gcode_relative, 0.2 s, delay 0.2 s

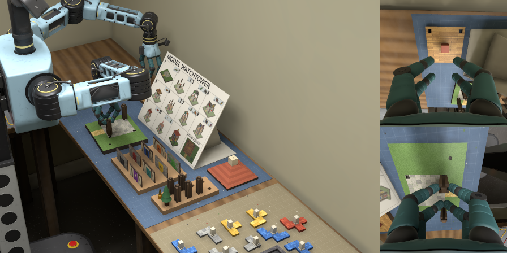R 320 53 93, 0 0 -100, -100 -5 0, 12, tips 19 -14 131, 19 15 131, -19 6 128, -19 -6 128. L 580 254 143, 0 0 -100, 13 -99 0, 34, tips 19 25 131, 19 -25 131, -19 -25 131, -19 25 131. Base. Camera -178 -1845 1305, 34 77 -54, 91 -41 0

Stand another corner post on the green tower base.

T1 G91 G1 X0.0 Y0.0 Z-5.5 A0.0 B0.0 C0.0 S0.0
T2 G91 G1 X0.0 Y0.0 Z0.0 A0.0 B0.0 C0.0 S34.1
